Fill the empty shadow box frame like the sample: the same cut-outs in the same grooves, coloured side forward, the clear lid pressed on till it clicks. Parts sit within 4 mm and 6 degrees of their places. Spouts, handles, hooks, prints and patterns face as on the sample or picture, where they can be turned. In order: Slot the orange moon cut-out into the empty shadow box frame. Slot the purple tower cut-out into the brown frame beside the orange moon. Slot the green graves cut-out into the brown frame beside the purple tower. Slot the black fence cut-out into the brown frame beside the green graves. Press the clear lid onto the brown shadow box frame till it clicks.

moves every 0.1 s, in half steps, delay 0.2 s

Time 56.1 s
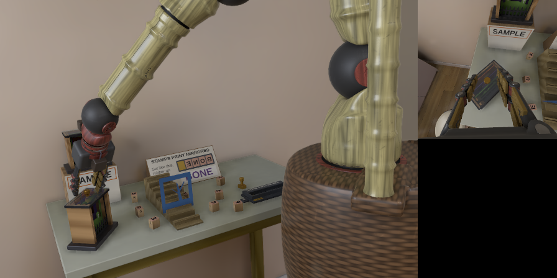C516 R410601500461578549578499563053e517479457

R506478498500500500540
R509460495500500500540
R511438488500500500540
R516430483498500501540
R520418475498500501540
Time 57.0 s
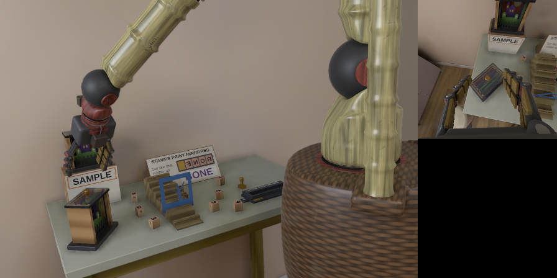C516 R415580494461578549578500563087e529463454

R516456483499500498532
R508480493
R504490499
hold
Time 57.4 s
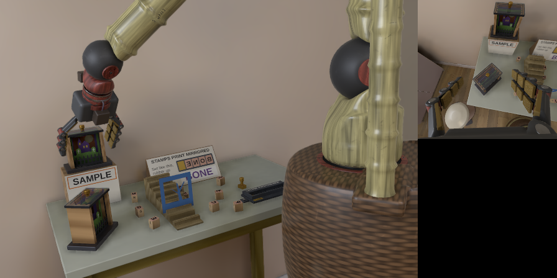C516 R419569489461578548578500563122e534457452

hold
hold
hold
hold
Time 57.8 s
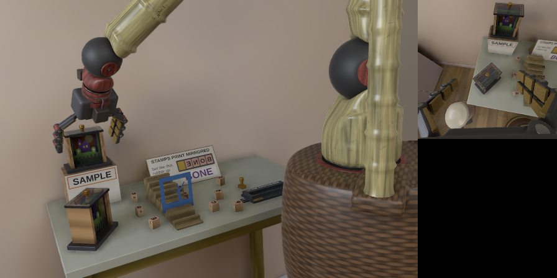C516 R419568489461579548578499563132e534457452

hold
hold
hold
hold
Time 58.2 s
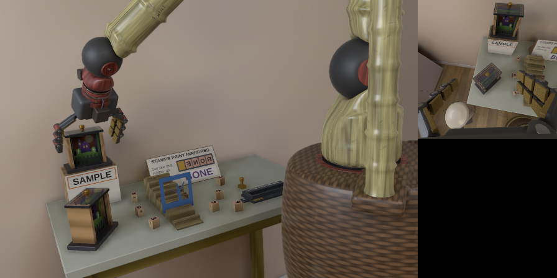C516 R419568489461579548578499563132e534457452

hold
hold
hold
hold
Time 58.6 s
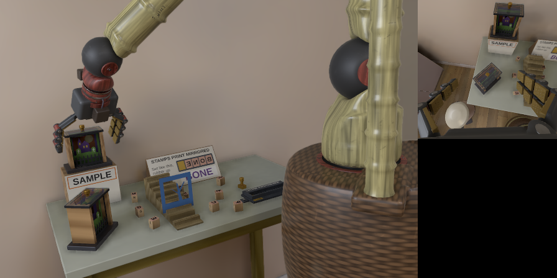C516 R419568489461579548578499563132e534457452

done
